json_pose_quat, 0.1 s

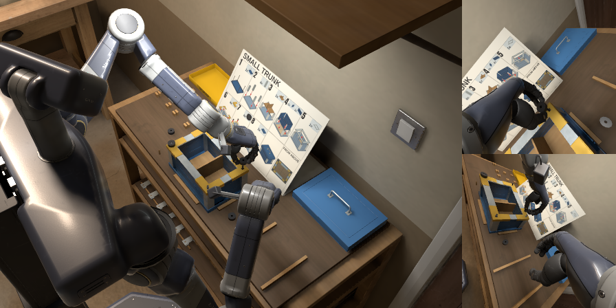R 412 -148 218, 0 0 -100, 77 63 0, 34, tips 15 22 124, 23 71 126, 7 72 125, -10 40 66, -21 39 59. L 519 49 162, -1 2 -100, -95 30 2, 18, tips 15 -29 124, 23 -62 125, 7 -61 125, -10 -43 56, -22 -41 51. Base. Camera -33 -646 1222, 38 53 -76, 81 -59 0
{"right": {"position": [0.412, -0.148, 0.218], "rotation": [0.000, 0.428, 0.904, 0.002], "gripper": 0.034, "thumb": [0.015, 0.022, 0.124], "index": [0.023, 0.071, 0.126], "middle": [0.007, 0.072, 0.125], "ring": [-0.010, 0.040, 0.066], "little": [-0.021, 0.039, 0.059]}, "left": {"position": [0.519, 0.049, 0.162], "rotation": [0.001, -0.591, 0.806, 0.011], "gripper": 0.018, "thumb": [0.015, -0.029, 0.124], "index": [0.023, -0.062, 0.125], "middle": [0.007, -0.061, 0.125], "ring": [-0.010, -0.043, 0.056], "little": [-0.022, -0.041, 0.051]}, "base": [0.000, 0.000, 0.000]}

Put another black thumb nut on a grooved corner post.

{"right": {"thumb": [0.015, 0.022, 0.125], "ring": [-0.010, 0.040, 0.065], "little": [-0.022, 0.039, 0.059]}, "left": {"position": [0.517, 0.048, 0.162], "rotation": [0.000, -0.597, 0.802, 0.012], "gripper": 0.003, "thumb": [0.015, -0.039, 0.122], "index": [0.023, -0.058, 0.124], "middle": [0.006, -0.056, 0.123], "ring": [-0.011, -0.042, 0.056], "little": [-0.021, -0.041, 0.052]}}
